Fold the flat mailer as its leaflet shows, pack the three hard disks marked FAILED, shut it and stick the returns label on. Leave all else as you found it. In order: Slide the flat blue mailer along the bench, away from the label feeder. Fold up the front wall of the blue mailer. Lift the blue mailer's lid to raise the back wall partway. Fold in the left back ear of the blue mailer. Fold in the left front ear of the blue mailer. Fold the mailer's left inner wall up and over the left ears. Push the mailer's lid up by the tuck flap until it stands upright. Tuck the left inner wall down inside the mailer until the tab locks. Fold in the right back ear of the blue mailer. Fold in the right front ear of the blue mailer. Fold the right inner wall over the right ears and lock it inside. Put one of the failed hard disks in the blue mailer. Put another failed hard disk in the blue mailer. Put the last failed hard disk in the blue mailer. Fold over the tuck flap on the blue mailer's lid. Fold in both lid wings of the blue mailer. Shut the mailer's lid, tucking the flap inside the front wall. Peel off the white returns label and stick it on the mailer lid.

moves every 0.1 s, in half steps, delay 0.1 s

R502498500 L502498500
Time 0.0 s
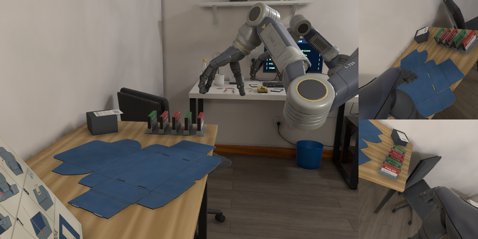C516 R593554593500600500412500548096t515488623i521606624m504606625r487607622l472604602e676547606 L536549499500600500588500453096t515512623i521394624m504394625r487393622l472396602e571541422

Re489518489
R502498498e471542470
Re462556459 L502500498
Re458554453
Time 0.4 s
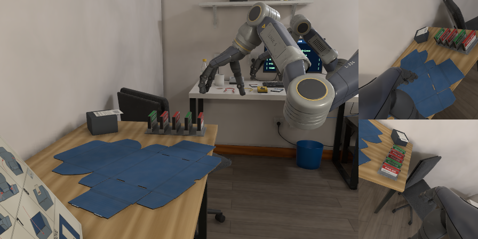C516 R593554593500600499412500548096t515488623i521606624m504606625r487607622l472604602e673551603 L536549499500600500588500453096t515512623i521394624m504394625r487393622l472396602e571541422

Re458548451
Re460540451
Re462536451
Re462530449
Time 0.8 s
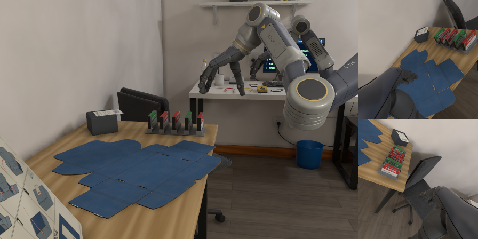C516 R593554593500600499412500548096t515488623i521606624m504606625r487607622l472604602e664562592 L536549499500600500588500453096t515512623i521394624m504394625r487393622l472396602e571541422

Re462526449
Re468518459
hold
hold
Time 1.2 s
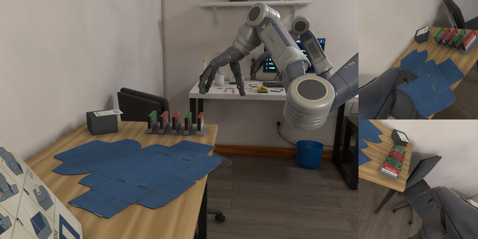C516 R593554593500600499412500548096t515488623i521606624m504606625r487607622l472604602e656568582 L536549499500600500588500453096t515512623i521394624m504394625r487393622l472396602e571541422

hold
L502498502
L497494506500502502500e497508514
L489488515503502506500e497518532
L482486524503504508500e498530550
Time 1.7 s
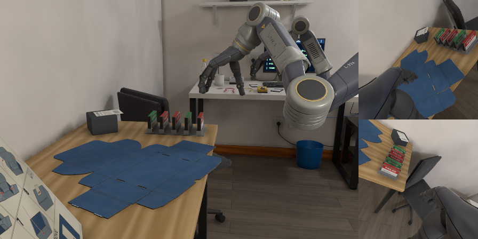C516 R593554593500600500412500548096t515488623i521606624m504606625r487607622l472604602e656568581 L535548500500600500588500452096t515512623i521394624m504394625r487393622l472396602e571541423

L478488530501506506500e500534568
L476500530498504504500e507544582
L480516528494504501500e518550591
L486536523490504495500e526552594
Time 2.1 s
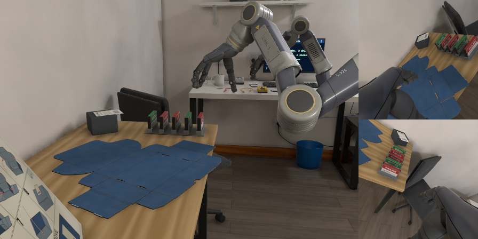C516 R593554593500600500412500548096t515488623i521606624m504606625r487607622l472604602e656568582 L530546506496600501586504449096t515512623i521394624m504394625r487393622l472396602e571549437

L496554518485504489500e536550591
L507572513483504485500e545548582
L519582508478506482500e548542572
L526582504478508480500e547536560
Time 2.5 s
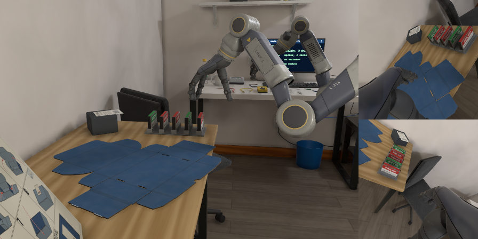C516 R593554593500600500412500548096t515488623i521606624m504606625r487607622l472604602e656568581 L529560510506599489584489446096t515512623i521394624m504394625r487393622l472396602e582563460

L530574499478508482500e542528547
L528558496483506485500e535520531
L520538496489504491500e522512520
L510516497e509506509
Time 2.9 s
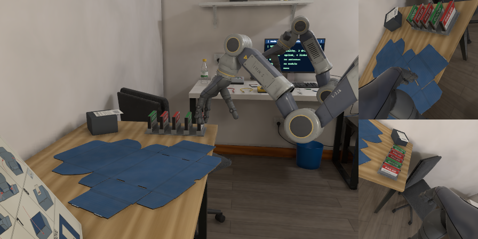C516 R593554593500600500412500548096t515488623i521606624m504606625r487607622l472604602e656568581 L535574509517595475579472445096t515512623i521394624m504394625r487393622l472396602e589567467

hold
L500498498500500500500
hold
hold
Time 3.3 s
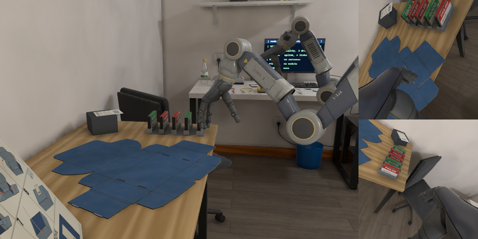C516 R593554593500600500412500548096t515488623i521606624m504606625r487607622l472604602e656568582 L536577509518594473578469445096t515512623i521394624m504394625r487393622l472396602e590568468

hold
hold
L504496498
hold
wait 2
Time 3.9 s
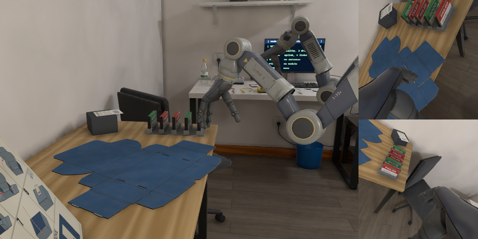C516 R593554593500600500412500548096t515488623i521606624m504606625r487607622l472604602e656568582 L536576509518594473578469445096t515512623i521394624m504394625r487393622l472396602e590568468

B501502500
B504508499
B508517498
B511526497
B515534496
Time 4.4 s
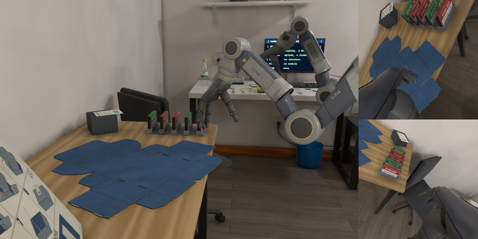C516 R590554591500600499412500548096t515488623i521606624m504606625r487607622l472604602e651568577 L533576507518594472577469445096t515512623i521394624m504394625r487393622l472396602e584568464

B518541496
B521547495
B523551494
B525555493
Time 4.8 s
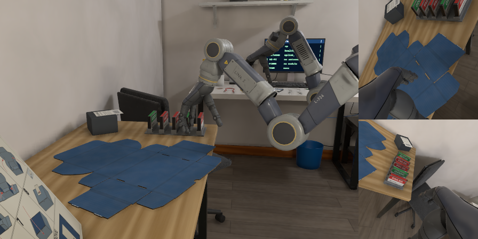C516 R574554579500600500413500549096t515488623i521606624m504606625r487607622l472604602e635568564 L516576496518594472577469444096t515512623i521394624m504394625r487393622l472396602e566568452

B526559493
B527562493
R500498496 B528562494
B528562494
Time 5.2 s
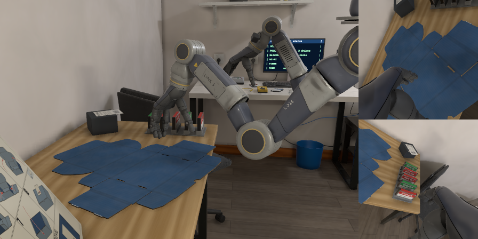C516 R556554566500600499414500551096t515488623i521606624m504606625r487607622l472604602e619568552 L496576484517594472575469442096t515512623i521394624m504394625r487393622l472396602e548568441

B527561493
B526558493
B524554494
B522550495
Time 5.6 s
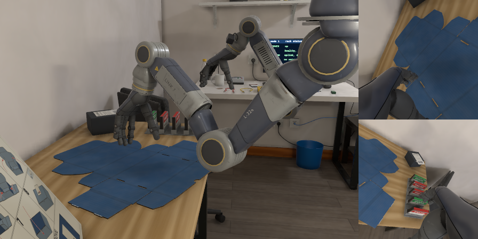C516 R534554550500600500415500553096t515488623i521606624m504606625r487607622l472604602e597568535 L473576469517594472574469441096t515512623i521394624m504394625r487393622l472396602e524568425

B519544495
B517537495
B514530496
B510523498
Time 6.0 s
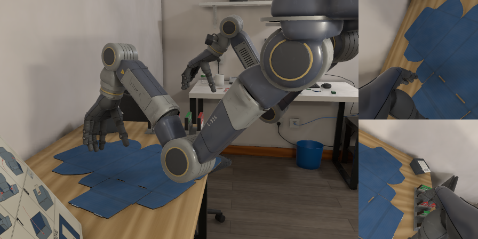C516 R516554538500600500416500554096t515488623i521606624m504606625r487607622l472604602e578568521 L454576458516594472573469439096t515512623i521394624m504394625r487393622l472396602e503568413

L504498502 B506514499
B503506499
hold
hold
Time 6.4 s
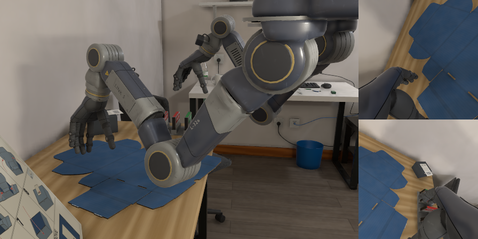C516 R512554535500600500416500555096t515488623i521606624m504606625r487607622l472604602e575568519 L449576456516594471573469439096t515512623i521394624m504394625r487393622l472396602e500568411

hold
hold
hold
hold
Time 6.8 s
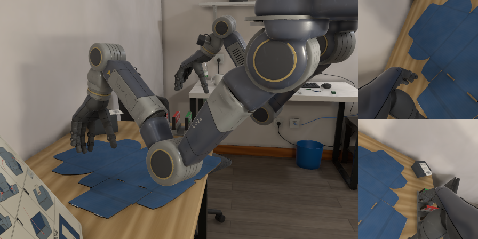C516 R513554535500600499416500555096t515488623i521606624m504606625r487607622l472604602e575568519 L450576456516594471573469439096t515512623i521394624m504394625r487393622l472396602e500568411

hold
hold
R502502498 L502502498
R502514498e500516500 L502514498e498514500
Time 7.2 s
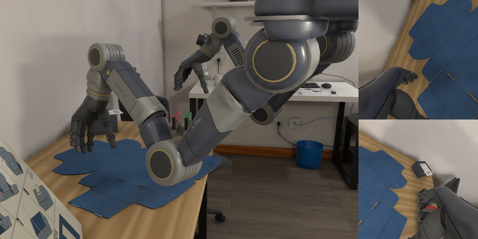C516 R512554535500600500416500555096t515488623i521606624m504606625r487607622l472604602e575568519 L449576456516594471573469439096t515512623i521394624m504394625r487393622l472396602e500568411

R502532498e498532500 L502532498e498532502
R500544500e500544500 L500546498e500542500
R500550500e504546496 L500550500e502544500
R502546498e504546496 L502546500e502542500
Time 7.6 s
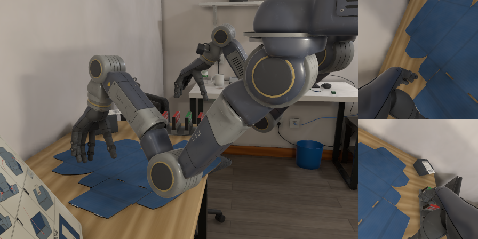C516 R512562535500600500416500555096t515488623i521606624m504606625r487607622l472604602e575574519 L449585456516594471573469439096t515512623i521394624m504394625r487393622l472396602e500574411

R502538498e500540500 L502538498e500540500
R502526498e495532506 L502526498e494534503
R502512498e493518507 Le492518505
hold
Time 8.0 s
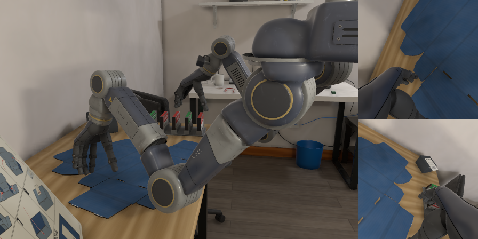C516 R512570535500600500416500555096t515488623i521606624m504606625r487607622l472604602e575583519 L449592456516594471573469439096t515512623i521394624m504394625r487393622l472396602e500583411

hold
hold
L502502498
hold
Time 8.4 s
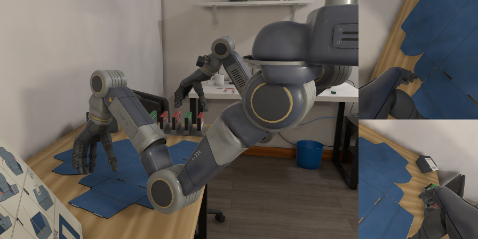C516 R512570535500600500416500555096t515488623i521606624m504606625r487607622l472604602e574584519 L449592456516594471573469439096t515512623i521394624m504394625r487393622l472396602e499584411

Lt500503499i500496498m500498499
Lt500511495i500486493m500492496r500495498l500498499
Lt500518489i500481488m500485491r500489494l499493495
Lt500520485i500480486m500484489r500480487l498485488
